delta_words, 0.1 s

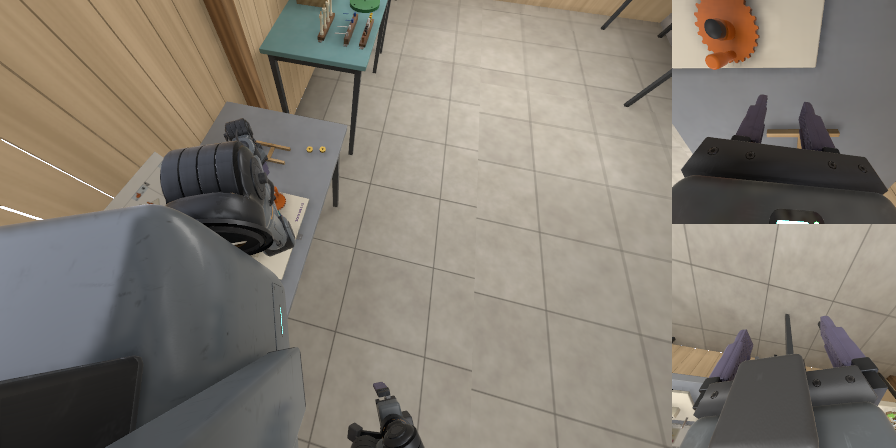R 126 735 -234, 0 100 0, 17 0 -98, 94. L -306 760 541, 1 100 1, -90 0 43, 44. Base. Head 80 68. Camera 857, 0 93 37, 100 0 0

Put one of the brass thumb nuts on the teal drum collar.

R right 0 L near 1 B492504441 E500500
